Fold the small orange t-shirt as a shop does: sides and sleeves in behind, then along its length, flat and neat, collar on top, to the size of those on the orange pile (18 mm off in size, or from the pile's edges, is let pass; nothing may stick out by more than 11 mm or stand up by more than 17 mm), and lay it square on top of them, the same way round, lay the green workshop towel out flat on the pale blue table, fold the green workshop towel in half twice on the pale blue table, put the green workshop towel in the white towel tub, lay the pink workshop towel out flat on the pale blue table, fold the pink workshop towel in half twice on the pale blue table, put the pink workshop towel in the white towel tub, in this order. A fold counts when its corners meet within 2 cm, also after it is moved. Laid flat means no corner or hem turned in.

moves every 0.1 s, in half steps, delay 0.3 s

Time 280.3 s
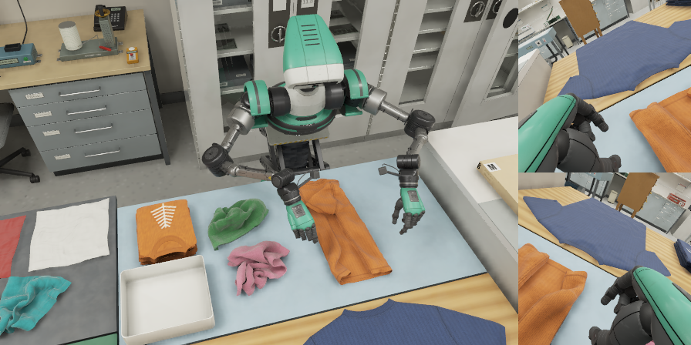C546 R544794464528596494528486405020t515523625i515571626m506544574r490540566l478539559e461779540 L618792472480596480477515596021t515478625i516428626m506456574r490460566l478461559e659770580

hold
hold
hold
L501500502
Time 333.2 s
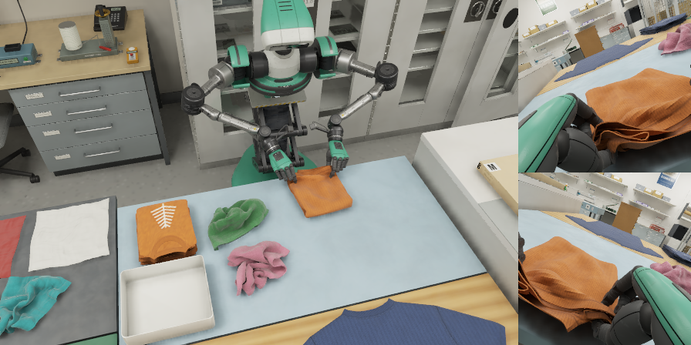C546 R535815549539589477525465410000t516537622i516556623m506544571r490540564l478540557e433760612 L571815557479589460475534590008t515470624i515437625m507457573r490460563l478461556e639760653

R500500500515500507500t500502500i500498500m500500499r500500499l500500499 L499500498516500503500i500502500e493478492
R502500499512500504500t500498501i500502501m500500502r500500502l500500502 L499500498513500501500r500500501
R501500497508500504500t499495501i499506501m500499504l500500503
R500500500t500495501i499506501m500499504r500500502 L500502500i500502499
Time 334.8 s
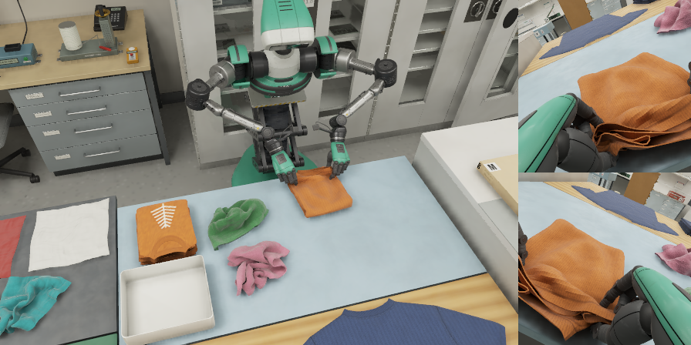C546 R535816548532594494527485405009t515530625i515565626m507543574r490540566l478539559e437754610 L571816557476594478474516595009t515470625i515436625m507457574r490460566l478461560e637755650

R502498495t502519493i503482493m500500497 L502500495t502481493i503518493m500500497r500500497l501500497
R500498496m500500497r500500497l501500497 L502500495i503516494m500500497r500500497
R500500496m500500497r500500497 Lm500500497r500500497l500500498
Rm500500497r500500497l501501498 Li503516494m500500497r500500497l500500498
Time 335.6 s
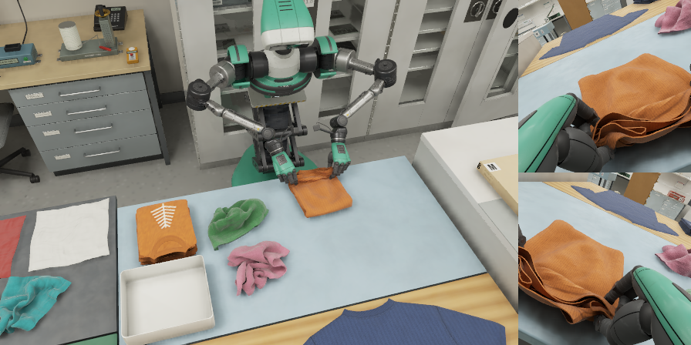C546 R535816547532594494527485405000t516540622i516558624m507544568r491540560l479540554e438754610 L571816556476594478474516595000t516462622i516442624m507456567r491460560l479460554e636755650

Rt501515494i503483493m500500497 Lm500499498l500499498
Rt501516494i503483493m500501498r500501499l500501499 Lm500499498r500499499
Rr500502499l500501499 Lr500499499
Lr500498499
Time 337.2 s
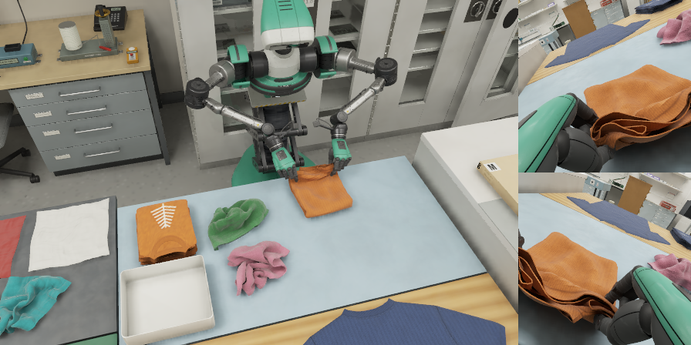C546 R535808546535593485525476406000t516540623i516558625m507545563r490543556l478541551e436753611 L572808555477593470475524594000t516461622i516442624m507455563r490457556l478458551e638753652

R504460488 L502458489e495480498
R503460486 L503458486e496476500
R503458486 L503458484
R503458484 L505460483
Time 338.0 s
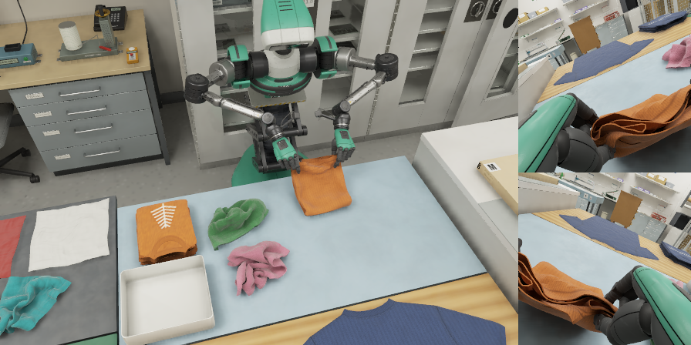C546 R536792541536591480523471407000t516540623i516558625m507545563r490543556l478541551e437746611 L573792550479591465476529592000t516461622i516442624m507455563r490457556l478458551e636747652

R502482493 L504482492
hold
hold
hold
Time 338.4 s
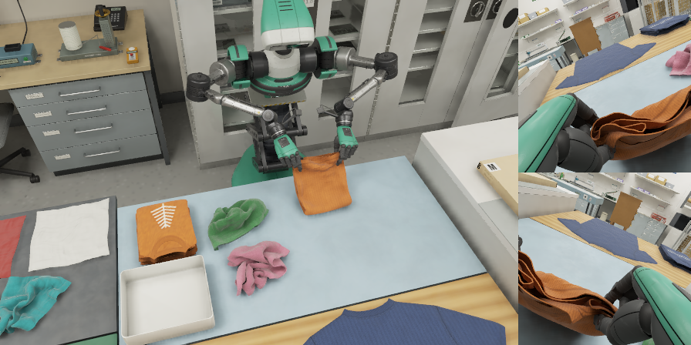C546 R537787538536591480523471407000t516540623i516558625m507545563r490543556l478541551e439745611 L574787547479591466476529593000t516461622i516442624m507455563r490457556l478458551e635746651

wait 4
R502490499 L500490500
R502478499503500501500 L499478498503500501500
R502464499 L499464498e494478500
R501456497505498502500 L499454498505502502500
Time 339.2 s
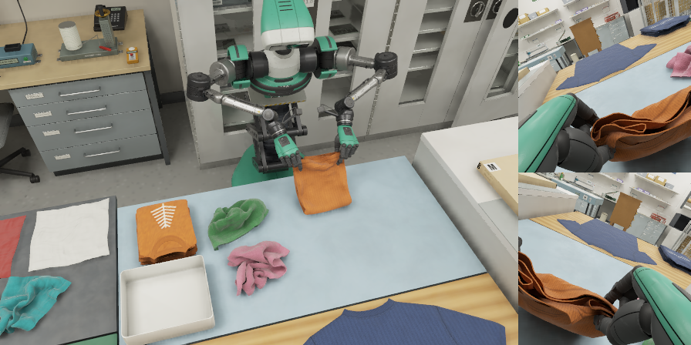C546 R537786537536591480523471407000t516540623i516558625m507545563r490543556l478541551e439744611 L574786546479591466476529592000t516461622i516442624m507455563r490457556l478458551e635745651

R501448497505498502500e510472503 L499446498505502502500
R501444497507500502500e512470504 L499442498507500502500e496482500
R502440499505500502500e508482504 L499440498507500502500e489478498
R500446500507500502500e513482501 L500448500507500502500e490484495
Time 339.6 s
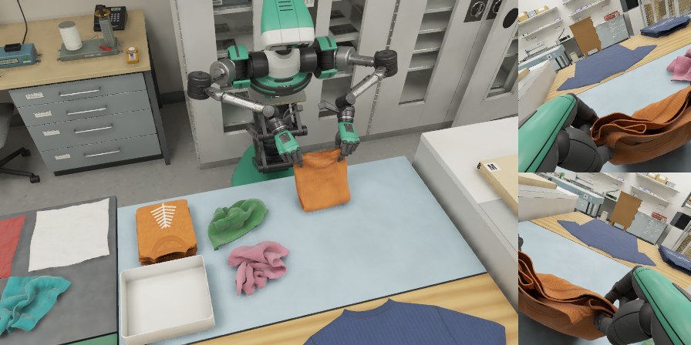C546 R538779537535592483524474407000t516540623i516558625m507545563r490543556l478541551e441741611 L574779546477592468476526593000t516461622i516442624m507455563r490457556l478458551e634741651

R500446500507498502500e514478503 L501444497505500502500e489476498
R500442500507498502500 L500442500507500502500
R500446506508500504500 L500444506507500502500
R499444509508500504500 L497444510509500501500
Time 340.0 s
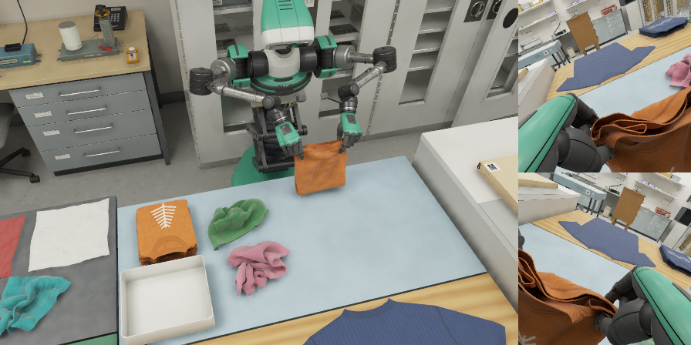C546 R538768536534593487524478406000t516540623i516558625m507545563r490543556l478541551e443736612 L574768546476593472476522594000t516461622i516442624m507455563r490457556l478458551e632737650

R497448516510500503500 L495446517510500503500
R495450521510500503500 L496448523510500503500
R494450530510498503500 L494450530510500503500
R495450534510498503500e502476512 L493450532510500503500
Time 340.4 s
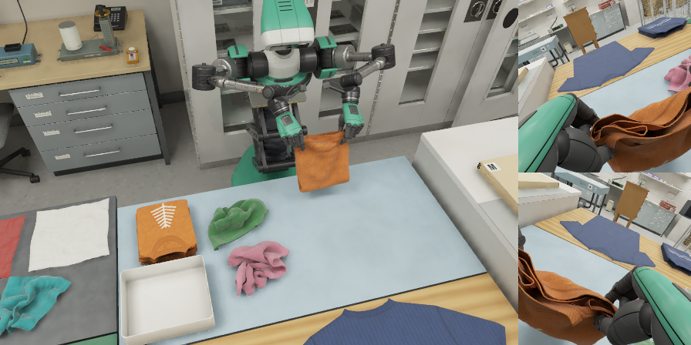C546 R538757538532594492525484405000t516540623i516558625m507545563r490543556l478541551e446733612 L574757547475594478475516595000t516461623i516442624m507455563r490457556l478458551e629733650

R493454534509500501500e502474512 L493456534510500503500
R493460532507500502500 L493460532507500502500
R493470526507500502500 L495470527507500502500
R496478518505498502500 L497476520
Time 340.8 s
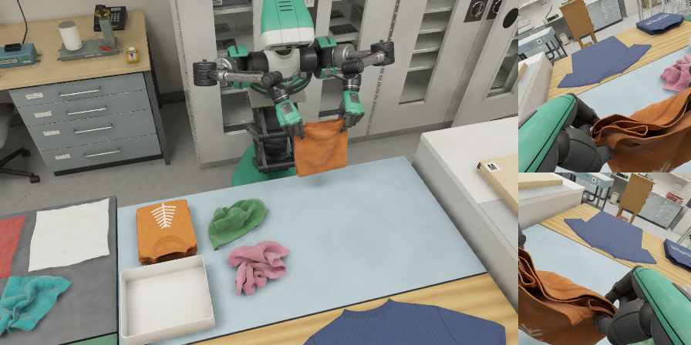C546 R537748543531595499526490404000t516540623i516558625m507545563r490543556l478541551e447728614 L573748553473595484475509596000t516461623i516442624m507455563r490457556l478458551e628729651

R499488509 L498486511
R500494504
hold
hold
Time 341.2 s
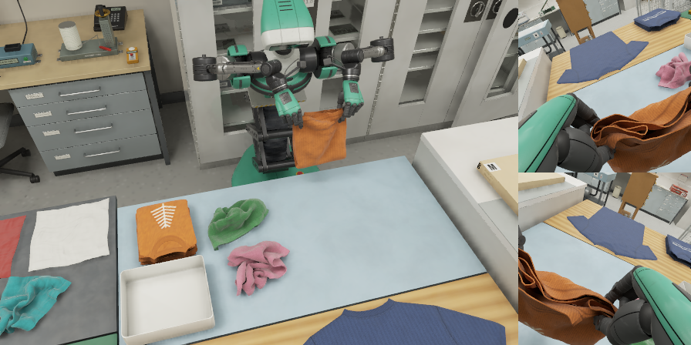C546 R536742548530595503526495404000t516540623i516558625m507545563r490543556l478541551e447726615 L572742558472595487475506597000t516461623i516442624m507455563r490457556l478458551e628728652

L500500500
hold
Li503517493
B500499500
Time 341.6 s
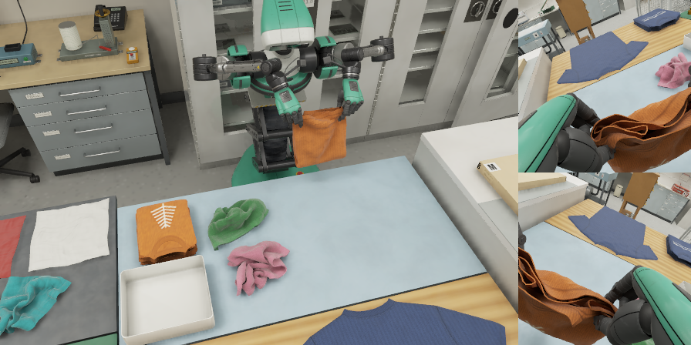C546 R536742548530596503526495404000t516540623i516558625m507545563r490543556l478541551e447726615 L572742558472595487475505597000t516461623i516442624m507455563r490457556l478458551e628728652

B502495500
B504489500
B506481500
B508473500
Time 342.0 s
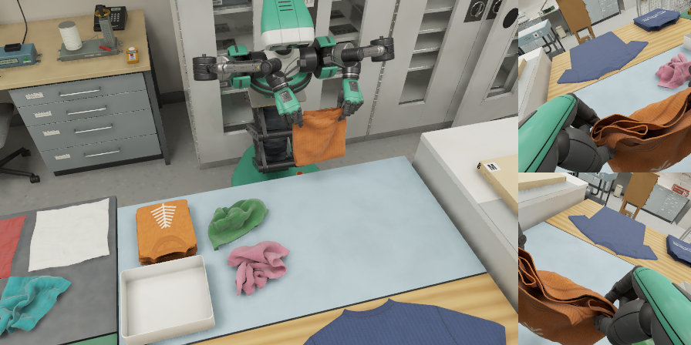C546 R535742548529596503526495404000t516540623i516558625m507545563r490543556l478541551e446726615 L572742558472595487475505597000t516461623i516442624m507455563r490457556l478458551e627728652

B511466499
B514460499
B516454499
B517448500
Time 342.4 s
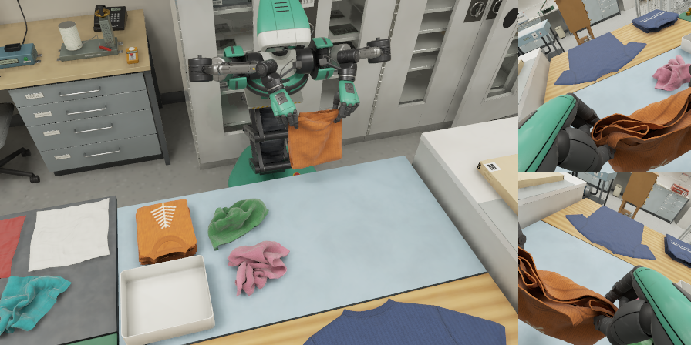C546 R528742544529596503526495404000t516540623i516558625m507545563r490543556l478541551e437726610 L564742554472595487475505597000t516461623i516442624m507455563r490457556l478458551e619728647

B519443499
B520438499
B522434499
B522431499
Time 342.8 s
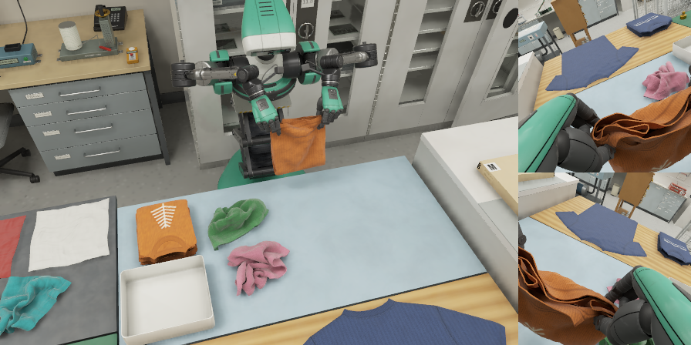C546 R511742534529596503526495404000t516540623i516558625m507545563r490543556l478541551e419726599 L547742544472595487475505597000t516461623i516442624m507455563r490457556l478458551e600728636

B524429499
B524427499
B525425499
B525425499
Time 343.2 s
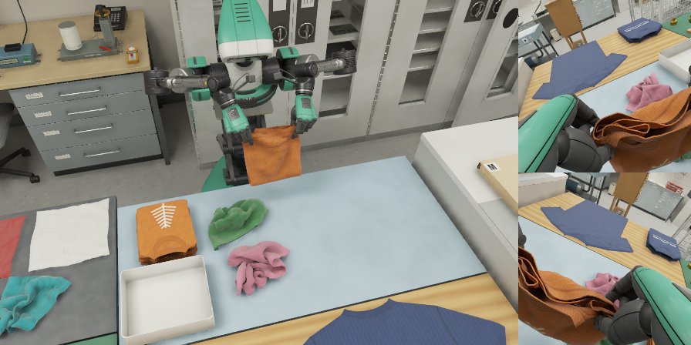C546 R485742520529596503526495404000t516540623i516558625m507545563r490543556l478541551e394726586 L522742530472595488475505597000t516461623i516442624m507455563r490457556l478458551e575728622

B525425499
B524427499
B523428499
B523431499
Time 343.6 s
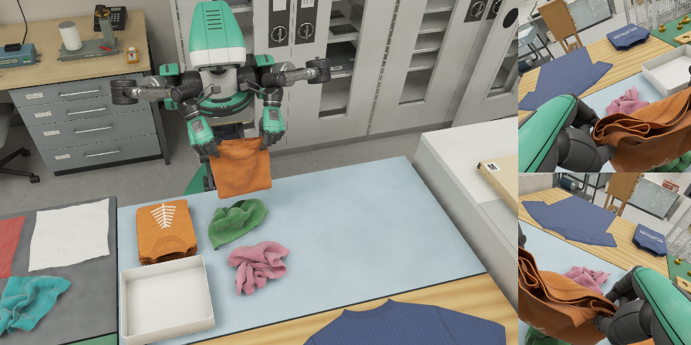C546 R457742505530595502526495404000t516540623i516558625m507545563r490543556l478541551e366726570 L494742514472595488475505597000t516461623i516442624m507455563r490457556l478458551e547728606

B522434499
B520439499
B519443499
B517448499
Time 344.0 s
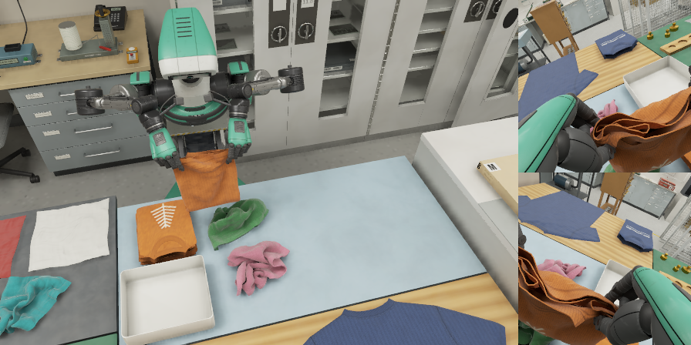C546 R431742491530595502525495403000t516540623i516558625m507545563r490543556l478541551e340726556 L467742500472595488476505597000t516461623i516442624m507455563r490457556l478458551e521728592

B515454500
B513460500
B511467500
B509473499
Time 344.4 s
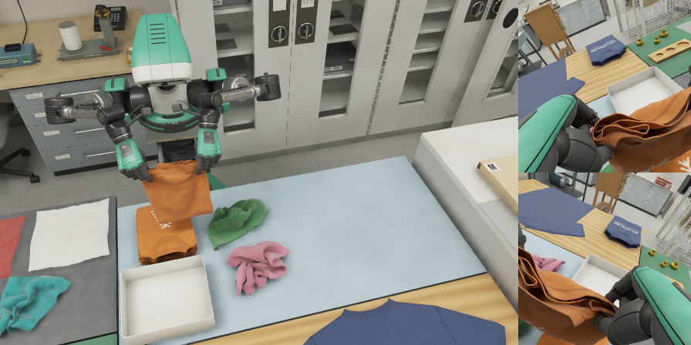C546 R410742479530595502525495403000t516540623i516558625m507545563r490543556l478541551e320726546 L446742488472595488476505597000t516461623i516442624m507455563r490457556l478458551e502728581

B506481499
B504488500
hold
hold
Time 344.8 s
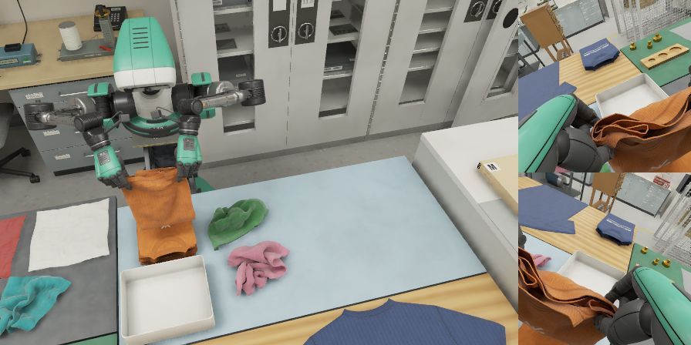C546 R398742472530595502525495403000t516540623i516558625m507545563r490543556l478541551e309726540 L434742481472595488476505597000t516461623i516442624m507455563r490457556l478458551e491728575

hold
hold
hold
hold
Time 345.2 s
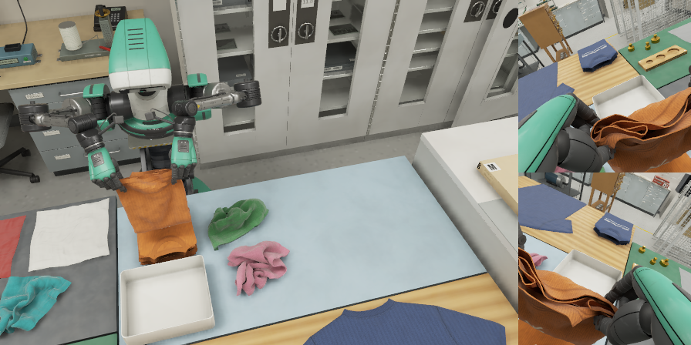C546 R396742472530596502525495403000t516540623i516558625m507545563r490543556l478541551e309726539 L433742481472595488476505597000t516461623i516442624m507455563r490457556l478458551e490728574

hold
hold
hold
hold
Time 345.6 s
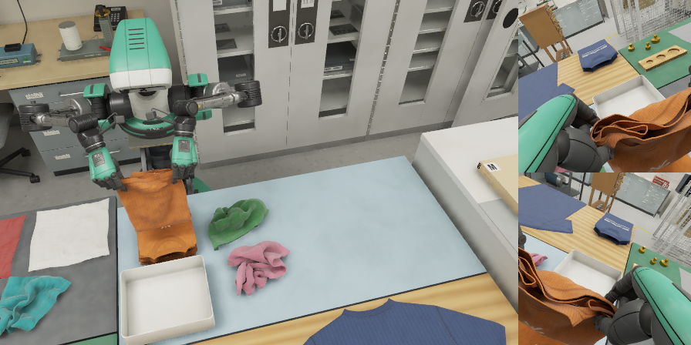C546 R396742472530595502525495403000t516540623i516558625m507545563r490543556l478541551e308726539 L432742481472595488476505597000t516461623i516442624m507455563r490457556l478458551e490728574

hold
hold
hold
R499500509 L499500509
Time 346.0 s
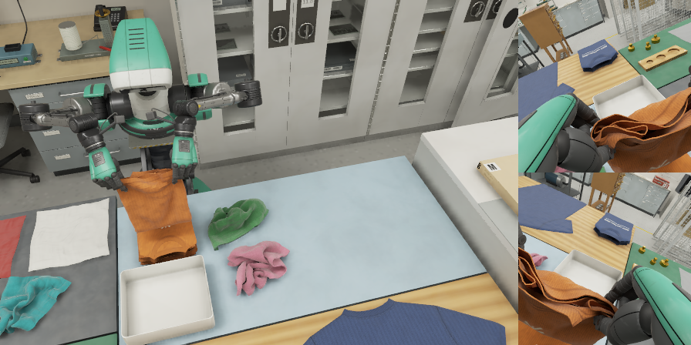C546 R396742472530596502525495403000t516540623i516558625m507545563r490543556l478541551e309726539 L433742481472595488476505597000t516461623i516442624m507455563r490457556l478458551e490728574

R498500518 L496500518
R496500529 L494500530
R495502538503500501500 L493502539502500499500
R493504545 L493504545503498501500
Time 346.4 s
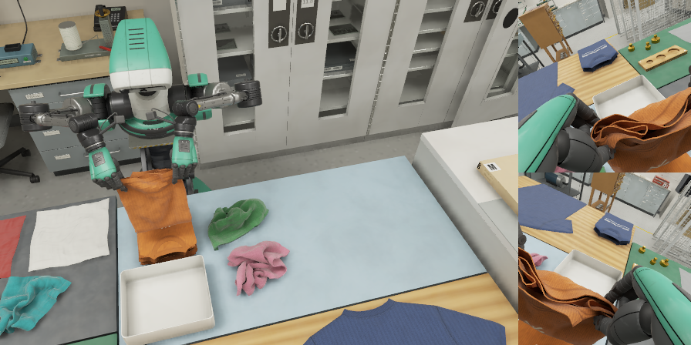C546 R396742472529596502525495403000t516540623i516558625m507545563r490543556l478541551e308726540 L433742482472595488476505597000t516461623i516442624m507455563r490457556l478458551e491728575

R492506548 L493506550
R490508548503498501500 L491506550503500501500
R490508548504498500500e472498517 L489508551504500500500e515498524
R490510548 L489510551
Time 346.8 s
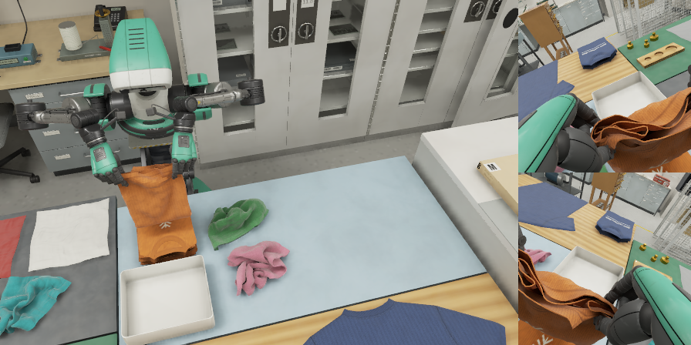C546 R395743480529596503525496403000t516540623i516558625m507545563r490543556l478541551e303726542 L431743489472595488475505597000t516461623i516442624m507455563r490457556l478458551e494728579

R491510550 L491510550
R488510554503500501500 L488510554504500500500
R486510554 L486510554
R485514557504500500500 L484512559504500500500
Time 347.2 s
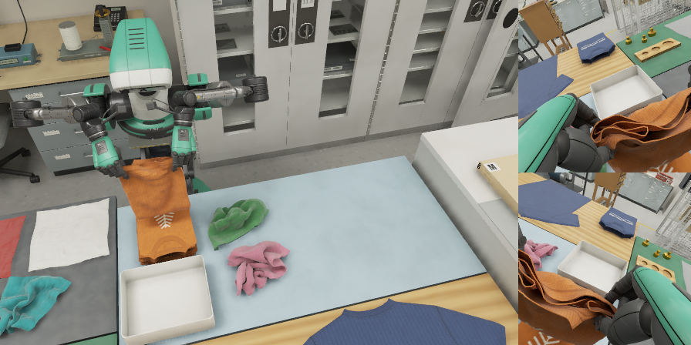C546 R393745490529596505526497403000t516540623i516558625m507545563r490543556l478541551e297727545 L429745499472595490475503597000t516461623i516442624m507455563r490457556l478458551e498728583

R484514559504500500500 L484514559e513500525
R485516557505500502500e473502520 L485516557504500500500e511498524
R486518550 L486518550
R490522536505498502500 L490520536504500500500
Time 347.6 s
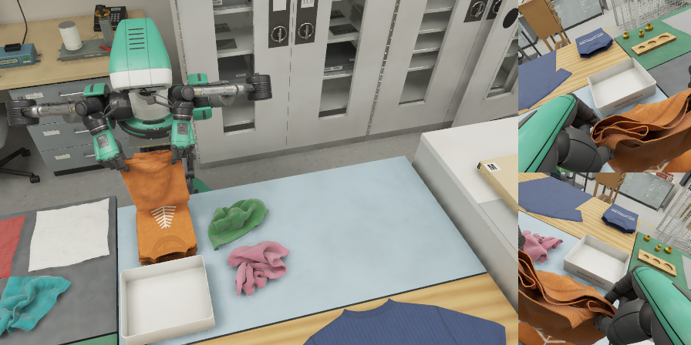C546 R391747501529595507525499403000t516540623i516558625m507545563r490543556l478541551e292728548 L427747511471595491474501597000t516461623i516442624m507455563r490457556l478458551e501729588

R492526520 L492526520504500500500
R500534500505500502500 L497536499507502502500
R505542483507500502500 L505542483507502502500
R510538471510500503500 L510538471510500503500
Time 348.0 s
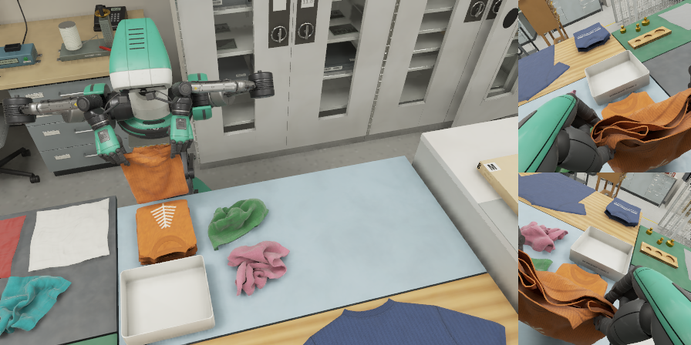C546 R388751510528596509526502403000t516540623i516558625m507545563r490543556l478541551e288729551 L424751520471596493474499597000t516461623i516442624m507455563r490457556l478458551e502730590

R511528462510500503500 L511528462510500503500
R513518455510500503500 L511520455510500503500
R512516451509500501500e528498479 L514516450510500503500e487500477
R513514448509500501500e530498478 L515514448510500503500
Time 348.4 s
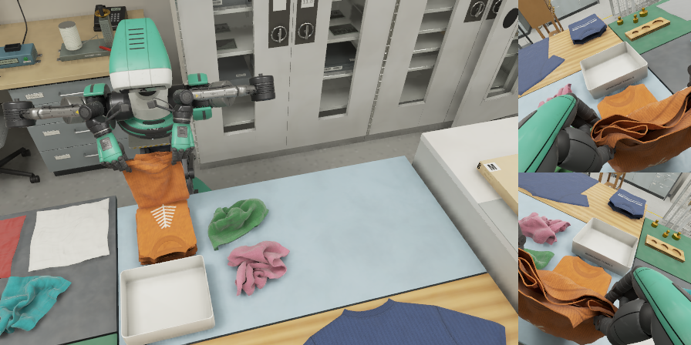C546 R389759506526595514526507404000t516540623i516558625m507545563r490543556l478541551e290731548 L425759516470595499474493596000t516462623i516442624m507455563r490457556l478458551e502733587

R513516448510500503500e532500477 L515516450510500503500
R514518450511500502500e535504474 L514520452510500503500
R515522454511500502500 L512522453510500503500
R513522455511500502500 L513522455510500503500
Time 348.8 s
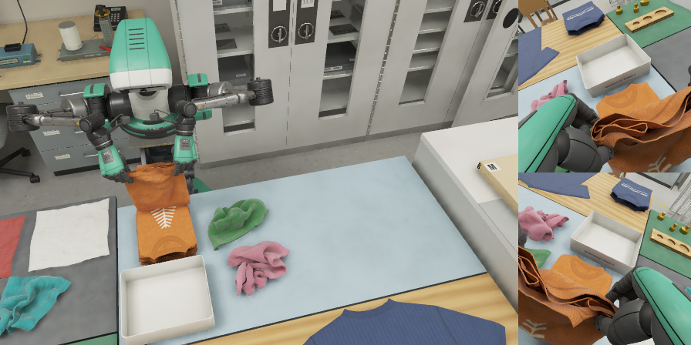C546 R391762497525595520526514404000t516540623i516558625m507545563r490543556l478541551e296731543 L428762506468595506475486596000t516462623i516442624m507455563r490457556l478458551e500733582

R512526457512500504500 L512526457511498502500
R511524460510500503500 L513524459511498502500
R510524464510500503500 L510522464510500503500
R507518472507500502500 L509518471508500504500
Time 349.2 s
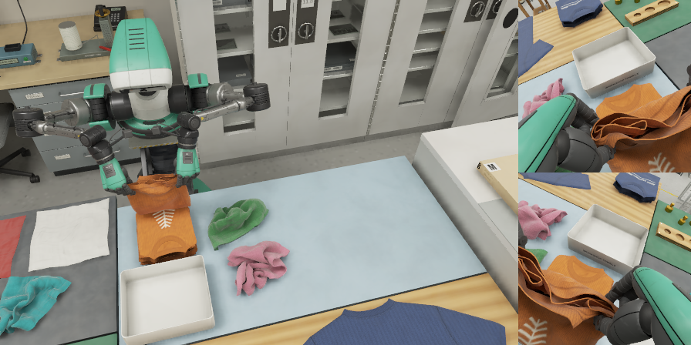C546 R394767488523593529525523406000t516539623i516557625m507545563r490543556l478541551e304733538 L430767497466593513475478594000t516462623i516442624m507455563r490457556l478458551e497735576

R506512481505502502500 L506514481505500502500
R503504490 L503506490
hold
hold
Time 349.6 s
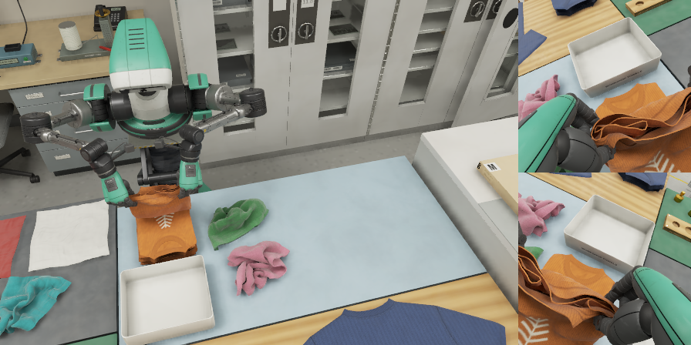C546 R396771481521591534525529408000t516539623i516557625m507545563r490543556l478541551e310735534 L432771490464591519476471592000t516462623i516442624m507455563r490457556l478458551e494737572

hold
R500500500
hold
R500500494502498499500 L499498498500498500500
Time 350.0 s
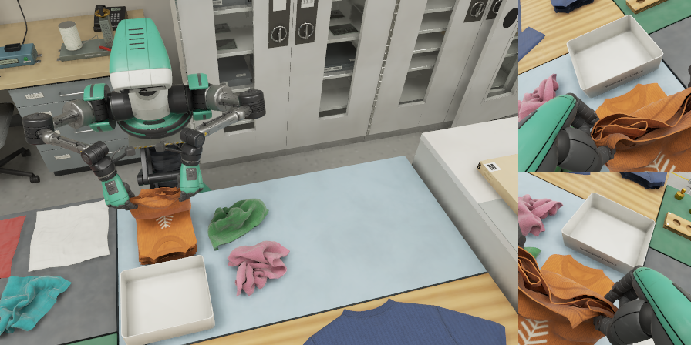C546 R396771480521591535524530408000t516539623i516557625m507545563r490543556l478541551e310735534 L432772490464591520476470592000t516462623i516442624m507455563r490457556l478458551e493737572

R501498487502494499500 L500498494502496499500
R503498480504492500500 L500498489504492500500
R506500475504490500500 L501500487505490502500
R507504472504492500500e533500490 L503504484505492502500
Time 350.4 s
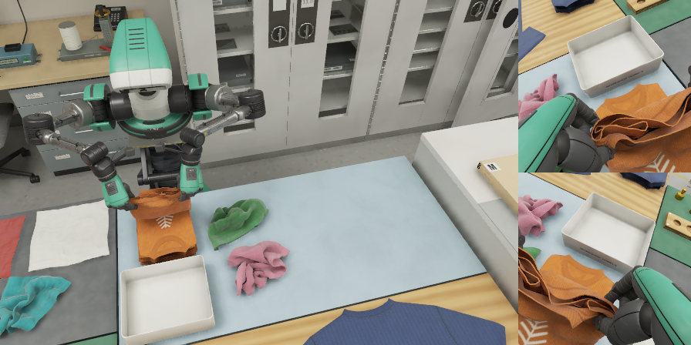C546 R396772479521591536526530408000t516539623i516557625m507545563r490543556l478541551e311736534 L432771489464591519474470592000t516462623i516442624m507455563r490457556l478458551e493737571

R507508472504496500500 L504508482507496502500
R506516476507498502500 L505516479507498502500
R507526478508500504500 L507524478507500502500
R507532478508500504500 L507532478507500502500e487508483
